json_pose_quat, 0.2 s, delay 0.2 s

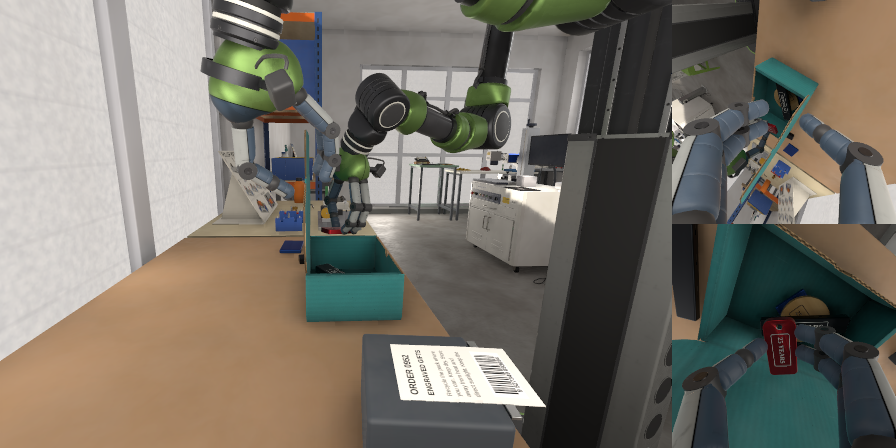R 503 -179 128, 12 5 -99, -22 98 3, 27, tips 0 -25 145, 12 19 146, -12 18 146. L 651 17 240, -49 -26 -84, 87 -14 -46, 31, tips 0 24 146, 12 -23 147, -12 -23 147. Base. Camera 769 383 271, -39 -89 -22, -92 40 1
{"right": {"position": [0.503, -0.179, 0.128], "rotation": [0.063, -0.109, 0.992, 0.020], "gripper": 0.027, "thumb": [0.000, -0.025, 0.145], "index": [0.012, 0.019, 0.146], "middle": [-0.012, 0.018, 0.146]}, "left": {"position": [0.651, 0.017, 0.240], "rotation": [0.074, -0.703, -0.652, 0.276], "gripper": 0.031, "thumb": [0.000, 0.024, 0.146], "index": [0.012, -0.023, 0.147], "middle": [-0.012, -0.023, 0.147]}, "base": [0.000, 0.000, 0.000]}

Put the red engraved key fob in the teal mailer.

{"right": {"position": [0.518, -0.138, 0.082], "rotation": [0.000, -0.260, 0.966, 0.004], "gripper": 0.012, "thumb": [0.000, -0.016, 0.143], "index": [0.012, 0.011, 0.144], "middle": [-0.012, 0.011, 0.144]}}
